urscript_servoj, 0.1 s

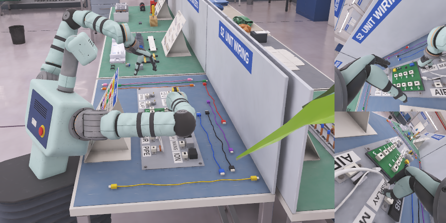R joints 94 71 -75 113 103 -54 19, 534 -115 839, 0 -1 -100, 50 87 -1, 4, tips 13 28 104, 13 51 105, 5 38 53. L joints 166 47 -105 103 135 -86 108, 467 -15 1102, 0 0 -100, -100 0 0, 81, tips 13 10 103, 18 -89 104, 3 -89 105. Torso joints 122. Base. Camera -397 -1416 1660, 52 75 -42, 82 -58 -2
servoj([1.6400, 1.2347, -1.3137, 1.9778, 1.7974, -0.9371, 0.3348]) # right
rq_move(241) # right
set_thumb([0.013, 0.028, 0.104]) # right
set_index([0.013, 0.051, 0.105]) # right
set_middle([0.005, 0.038, 0.053]) # right
servoj([2.8932, 0.8132, -1.8368, 1.7989, 2.3484, -1.4957, 1.8896]) # left
rq_move(0) # left
set_thumb([0.013, 0.010, 0.103]) # left
set_index([0.018, -0.089, 0.104]) # left
set_middle([0.003, -0.089, 0.105]) # left
set_torso([0.122])
set_base([0.000, 0.000, 0.0000])

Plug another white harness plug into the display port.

servoj([1.6272, 1.2346, -1.3113, 1.9753, 1.7902, -0.9204, 0.3278]) # right
rq_move(255) # right
set_thumb([0.014, 0.038, 0.101]) # right
set_index([0.015, 0.041, 0.103]) # right
servoj([2.8930, 0.8133, -1.8368, 1.7985, 2.3484, -1.4961, 1.8888]) # left
set_base([0.000, 0.000, 0.0001])
